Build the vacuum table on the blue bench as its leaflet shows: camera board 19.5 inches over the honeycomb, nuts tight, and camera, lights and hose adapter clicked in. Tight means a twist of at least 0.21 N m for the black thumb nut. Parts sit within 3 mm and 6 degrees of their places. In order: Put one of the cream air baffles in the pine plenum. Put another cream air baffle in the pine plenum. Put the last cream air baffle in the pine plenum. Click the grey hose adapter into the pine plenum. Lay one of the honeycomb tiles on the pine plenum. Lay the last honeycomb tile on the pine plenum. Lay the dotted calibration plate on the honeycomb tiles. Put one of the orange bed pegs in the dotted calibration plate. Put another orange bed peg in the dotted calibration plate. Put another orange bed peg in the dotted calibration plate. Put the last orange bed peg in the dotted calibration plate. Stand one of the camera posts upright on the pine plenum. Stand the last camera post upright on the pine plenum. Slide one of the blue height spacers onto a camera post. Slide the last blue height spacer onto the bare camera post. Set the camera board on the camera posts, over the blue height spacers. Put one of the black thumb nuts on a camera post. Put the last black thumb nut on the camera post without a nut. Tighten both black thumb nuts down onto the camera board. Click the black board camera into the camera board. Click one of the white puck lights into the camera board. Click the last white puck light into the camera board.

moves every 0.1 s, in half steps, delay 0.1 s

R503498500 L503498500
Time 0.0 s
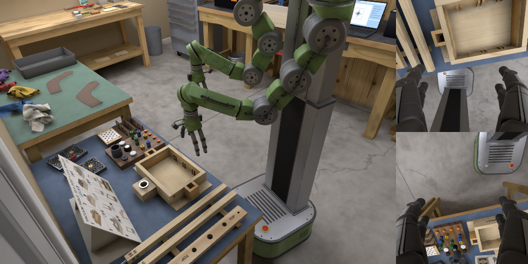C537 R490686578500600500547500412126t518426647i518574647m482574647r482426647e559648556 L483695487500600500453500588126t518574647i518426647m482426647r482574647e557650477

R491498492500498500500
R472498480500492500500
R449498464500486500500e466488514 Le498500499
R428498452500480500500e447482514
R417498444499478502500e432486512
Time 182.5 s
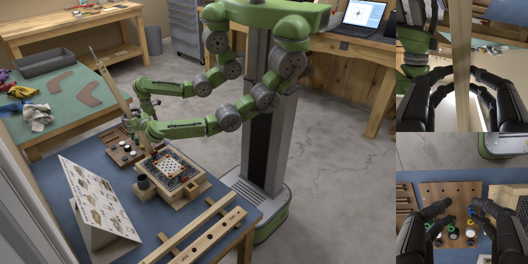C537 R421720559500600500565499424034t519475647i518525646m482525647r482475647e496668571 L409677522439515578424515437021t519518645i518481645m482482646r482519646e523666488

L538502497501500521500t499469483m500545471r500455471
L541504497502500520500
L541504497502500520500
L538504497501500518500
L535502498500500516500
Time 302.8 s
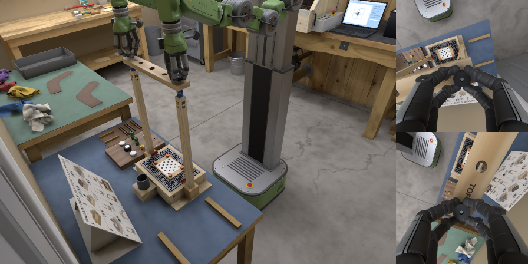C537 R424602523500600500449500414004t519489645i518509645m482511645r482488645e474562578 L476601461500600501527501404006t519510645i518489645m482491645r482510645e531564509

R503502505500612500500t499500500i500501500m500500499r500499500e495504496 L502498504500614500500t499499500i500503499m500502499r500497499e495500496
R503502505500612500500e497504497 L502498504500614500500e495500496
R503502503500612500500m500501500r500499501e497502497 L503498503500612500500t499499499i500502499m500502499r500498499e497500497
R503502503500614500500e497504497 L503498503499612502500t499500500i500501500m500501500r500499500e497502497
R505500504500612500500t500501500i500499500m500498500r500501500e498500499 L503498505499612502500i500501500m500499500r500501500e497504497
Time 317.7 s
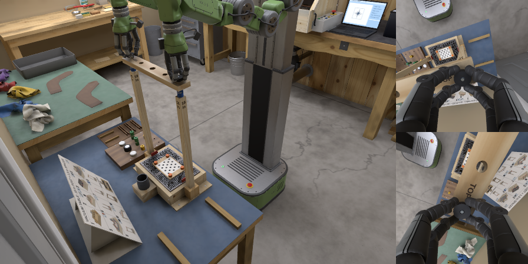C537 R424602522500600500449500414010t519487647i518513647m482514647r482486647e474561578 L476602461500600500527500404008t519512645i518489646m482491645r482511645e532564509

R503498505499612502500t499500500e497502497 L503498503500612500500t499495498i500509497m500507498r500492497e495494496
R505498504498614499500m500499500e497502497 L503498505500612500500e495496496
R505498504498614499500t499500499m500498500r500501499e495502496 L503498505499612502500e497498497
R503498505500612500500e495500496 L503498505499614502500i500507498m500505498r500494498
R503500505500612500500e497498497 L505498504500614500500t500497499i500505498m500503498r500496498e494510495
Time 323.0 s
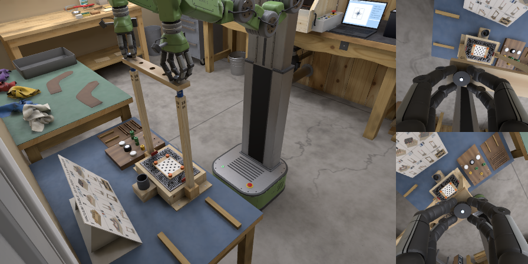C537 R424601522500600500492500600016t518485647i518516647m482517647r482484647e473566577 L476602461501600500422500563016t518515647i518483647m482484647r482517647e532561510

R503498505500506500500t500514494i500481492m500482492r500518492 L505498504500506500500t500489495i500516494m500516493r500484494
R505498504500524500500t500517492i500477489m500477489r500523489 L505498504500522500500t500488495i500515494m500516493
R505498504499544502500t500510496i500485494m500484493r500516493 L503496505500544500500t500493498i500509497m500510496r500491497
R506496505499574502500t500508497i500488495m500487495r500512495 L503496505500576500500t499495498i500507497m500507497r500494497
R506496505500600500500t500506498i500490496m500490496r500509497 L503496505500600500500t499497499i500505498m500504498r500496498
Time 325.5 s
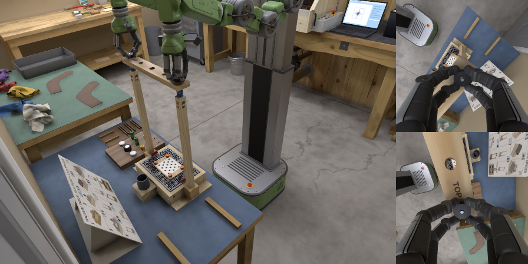C537 R424602523500600500407500462007t518489646i518512645m482513646r482488646e474562578 L476602461500600500464500407007t519511646i518488646m482489646r482513646e532564510

R505498504499612502500i501497499m501497499r501503499 L502500504500612500500m500500499
R502498504499612502500t500502500i501498500m501498500r501502500e498498499 L502500504500612500500t499500500i500499500m500499500r500500499e495502496
R503500503500612500500t500501500i501498500m501498500r501501500e495500496 L503498505500612500500
R505500504500604500500i501499500m501499500r501500500e497496497 L503498505500604500500r500501500e494504495
R503500505500566500500i501499500r501500500 L503500503499566502500
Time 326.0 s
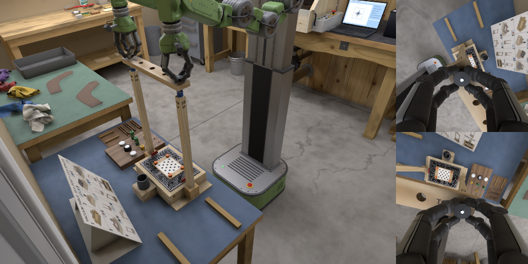C537 R424602523500600500416500554007t519489646i518512646m482513646r482488646e474561578 L476602461500600500403501476008t519511646i518487646m482487646r482513646e531565509

Rt500500499m501499499r501499500
Ri501499500 L503498505500504500500
R503500503500500500500m501500500r501499500
Rm501500500
Rt499502499i501496498m501495498r501503499
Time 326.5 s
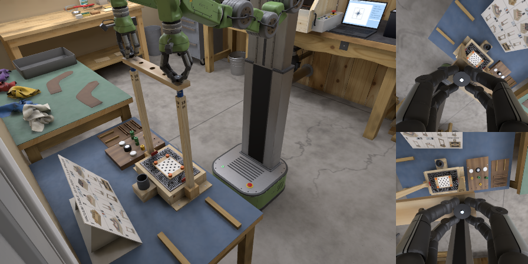C537 R424602523500600500443500582008t519489646i518513646m482513646r482488646e474560578 L476602461500600500401500516008t518511646i518486646m482487646r482513646e531566509

Rm501495498r501503499 Lt500501500
Rt500501500i500499500m500499500r500501500 L505500504500498500500t500503500i500498500m500499500r500502500
R503498505500496500500t500499500i500501500m500501500r500499500 L505498504500496500500t500507500i500495500m500495500r500505500
R503498505500488500500t500498500i500502500m500502500r500498500 L502498504500490500500t500509500i500493500m500493500r500507500
R503498505500476500500t500497500i500503500m500503500r500497500 L502498504500476500500t500508500m500493500
R502498504500440500500t500497500i500503500m500504500r500497500e493520492 L505498504500438500500
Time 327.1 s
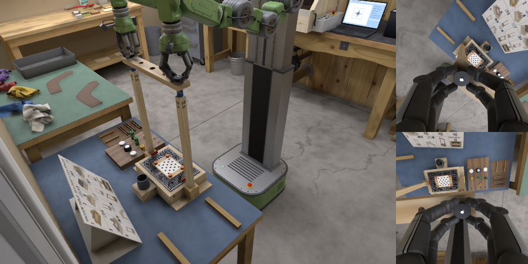C537 R424602523500600500440500580009t519488646i518513646m482514646r482487646e474560578 L476602461500600500401500512018t519517646i518483646m482483646r482517646e531566509

R503498503500404500500t500493500i500507500m500507500r500494500 L505498504499404502500
R505500504500388500500e493510492 L505498504499388502500e500488500
R503498505500386500500t500495501m500504501 L505498504500386500500e497492497
R503500505500386500500r500497501e494508495 L505498504500386500500t500499500e495498496
R503500505500386500500i500501501e495500496 L502498504500386500500e495500496
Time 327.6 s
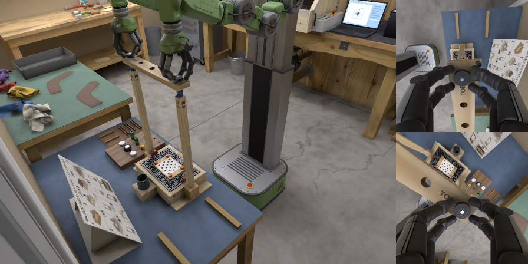C537 R424602522500600500400500508024t518480646i518520646m482521646r482481646e473564577 L476602461500600500426500433026t519522646i518479646m482479646r482521646e532563510

R503498505500386500500e497496497 L502498504500386500500e494500495
R503498505500386500500e497496497 L502498504500386500500e495500496
R505500504500386500500e497496497 L503498505500386500500e495500496
R505500504500386500500e497496497 L503498505500386500500e495500496
R503500505500384500500 L505500504500386500500e494498495
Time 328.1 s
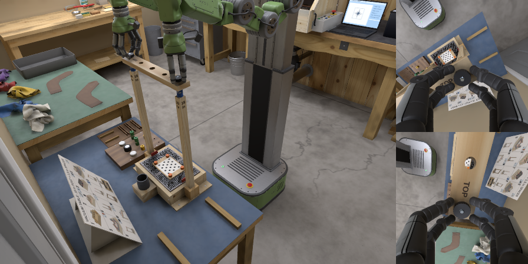C537 R424602523500600500447500415026t518479647i518521647m482521647r482479647e474563578 L476602461500600500525500403025t519521646i518479646m482479646r482521646e532563510

R503498505500386500500 L505500504500386500500
R502498504500386500500e494504495 L503498503500384500500
R503496503500386500500e497494497 L502496504500384500500e494502495
R503500505500386500500e497498497 L503498505500386500500
R503502505500386500500 L505504504500386500500
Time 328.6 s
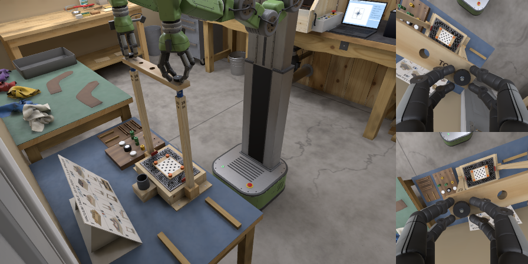C537 R424601522500600500550500414026t518479647i518521647m482521647r482479647e473564577 L476601461500600500597500478025t519521646i518479646m482479646r482521646e533560510

R503494503499386502500 L503494503499386502500
R506500505502384501500e500496497 L503500505500386500500e489532488
R505498504502384501500e500486500 L502498504500386500500e489534488
R502498504500386500500e497492497 L503502503500386500500e493516492
R503498505500386500500e494496498 L503498503500386500500e498502496
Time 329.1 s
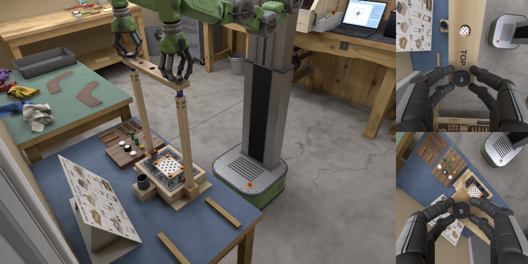C537 R424602523500600500600500505026t518479647i518521647m482521647r482479647e473564577 L476602461500600500565500576025t519521646i518479646m482479646r482521646e532563510

R503500505500386500500e498498499 L505500504500386500500e497502497
R505498504499386502500e497496497 L503498505499386502500e497500497
R505498504499386502500 L503498505500386500500e497496497
R505500504500386500500e495510493 L505498504500386500500e497496497
R503500505500394500500 L503498503500392500500e498492499
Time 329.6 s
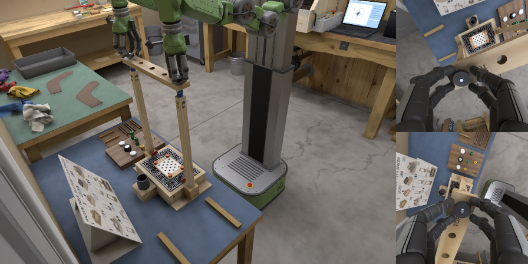C537 R424602523500600500552500585026t518479647i518521647m482521647r482479647e473564577 L476602461500600500474500597025t519521646i518479646m482479646r482521646e532562510

R502496504500434500500 L503500503500434500500
R503500505500476500500 L503498505500478500500
hold
hold
hold
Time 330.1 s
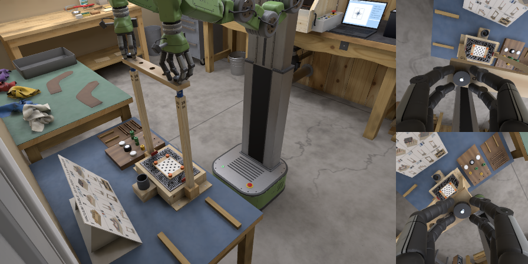C537 R424602523500600500492500600026t518479647i518521647m482521647r482479647e473566577 L476602461500600501422500563025t519521646i518479646m482479646r482521646e533561510

L503498503
Rt500505500i500494500m500495500r500505500 Lt500495500i500505500m500505500r500496500
R502500504 L503500503t500491500i500510500m500510500r500491500
Rt500505500i500494500m500494500r500506500 L503502503t500491497i500513496m500513496r500487496
R503500505500502500500t500505500i500494500m500494500r500506500 Lt500500501i500501500m500501500r500500501
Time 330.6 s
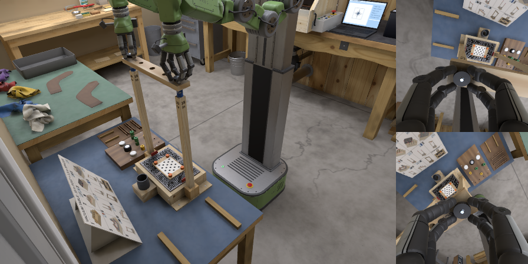C537 R424602523500600500492500600017t519484647i518517647m482518647r482483647e473566577 L476602461500600501423500563014t519515646i518485646m482484646r482516646e533561510

Rt500505500m500494500r500505500 Lt500498501i500499501m500498501r500502501
Rt500509497i500486495m500487495r500513495 Lt500487495i500519492m500518492r500482492
Rt500516492i500475487m500476488r500524488 L503498505500502500500t500472484i500539476m500538476r500462476
R503498503500502500500t500513493i500478488m500479489r500522489 Lt500468477i500546464m500546464r500455465
R503496503500512500500i500481491m500483492r500517492 L503496505499512502500t499476484i500537473m500536474r500463474
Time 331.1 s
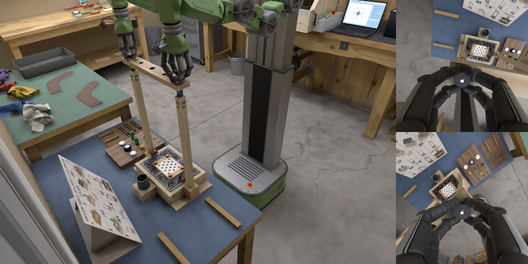C537 R423603523500600500493500600003t519490645i518510646m482509645r482491645e473566577 L476603461500600501423500564000t520507643i518492644m482493643r482509644e533561510

R506496505499526502500t499511496i500483493r500515494 L503494505499528502500t498482489i500532478m500530480r500467479
R510496503497552500500t499511496i500481492 L501494508500552500500t497490495i500529482m500522486r500475485e489512494
R509496502498580499500i500481491m500483492r500515493 L502494510500580500500t497492497i500526485m500519489r500477488
R506496502498596499500t499509496i500483492m500485493r500513494 L500494510500596500500t497495498i500523487m500516491r500480490
R506496502500602500500t499506497i500487494m500489496r500508496e500488497 L498496509502602501500t497497499i500521489m500514493r500484492e491502495
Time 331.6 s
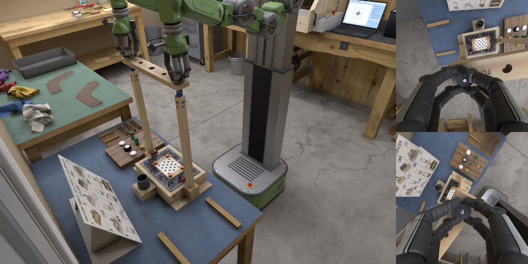C537 R423602523500600500540500592003t519491646i518510646m482510645r482492645e473564578 L477603460500600500461500592000t521499640i518492645m482498642r482505643e532564510

R507496501499604502500t499504498i500490496m500493497r500505498 L499496507502604501500t497500501i500517492m500509496r500489495e494508495
R507496501497604500500t499503499i500493497m500495499r500503499 L502496507502604501500t497502503i500513495m500505499r500493498
R509498502498602499500t499503499i500494498m500497499r500503499 L502496510500604500500t497504503i500510496m500502500r500496499e494502498
R507498503500602500500e500482497 L502498510500604500500t497505504i500508497m500500501r500497499e497494500
R506498502500604500500t499503499i500495498m500498499r500503499e498498496 L501500508500604500500i500508497m500499501r500497499e497498497
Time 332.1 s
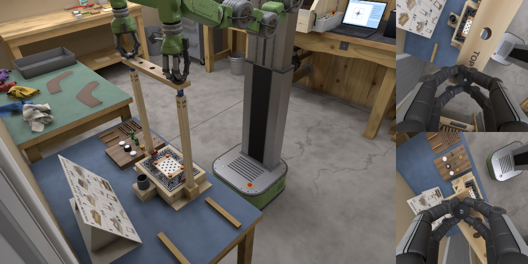C537 R423602523500600500598500519005t519489646i518510646m482510646r482489646e474559579 L476602461500600500554500584000t521500642i518490647m482498643r482507645e532566509

R506498502498604499500i500496498r500502499 L502500507500604500500t497508504i500503498m500495502r500499500
R503498503498602499500t499502499i501497499m501499500 L502500504500604500500i500503498r500500499
R502498504500602500500i501498499m501500500r501501500e490528490 L502502504500602500500t497509503i500502498m500495501r500500499e497498497
R505498504500602500500e489540488 L505502504501602498500r500499499e500490500
R505498504500602500500e493520492 L507502503501602498500i500502499m500497501e495492496
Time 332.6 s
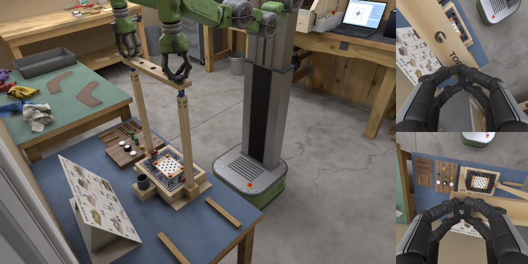C537 R423602523500600500571500430006t519489646i518511647m482511646r482489646e474560578 L476602461500600500600500503000t521501642i518489647m482493645r482511646e531566509

R505500504500602500500i501496499m501497499 L507500503500602500500t497508504r500498500e497504495
R503498505500602500500t500503499i501495498m501496498r501501499 L507500501500602500500e497508495
R502498507500602500500i501494498m501495498r501501499e499486502 L507502501500602500500i500501499e497502495
R501500506500604500500e492516494 L507502501500602500500e498498496
R501500506500580500500e491520492 L507502501498580499500m500499500e498498496
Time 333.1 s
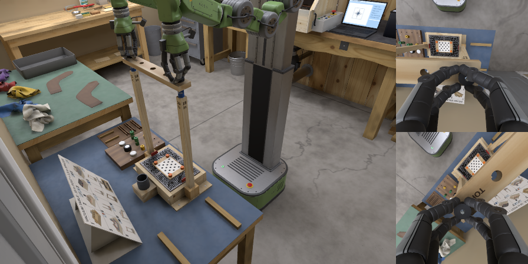C537 R424602522500600500492500400006t519490646i518512647m482512646r482490646e475560578 L476602461500600500567501426000t521501643i518489647m482491646r482513647e531565509

R501498506500538500500 L507502501498538499500
R501498506i501494498m501496499r501502500
Ri501494498m501496499r501502500 L508502499501502498500
Rt499502499i501494498m501497499r501502500
Ri501495498m501497499r501501500
